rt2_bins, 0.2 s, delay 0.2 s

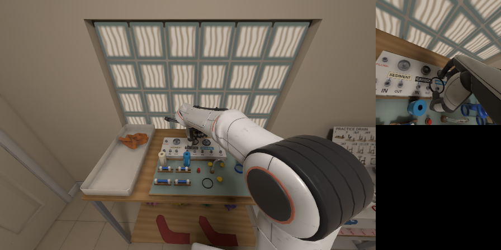R 608 250 153, -4 -1 -100, 97 -24 -3, 29, tips 23 32 157, 23 102 159, 9 63 91, -15 59 82, -31 58 74. Base. Camera 27 174 697, 80 16 -58, 19 -98 0

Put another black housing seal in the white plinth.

0 146 160 114 127 128 152 229 128 128 128 128 128 128 128 128 128 128 128 128 128 128 128 128 128 128
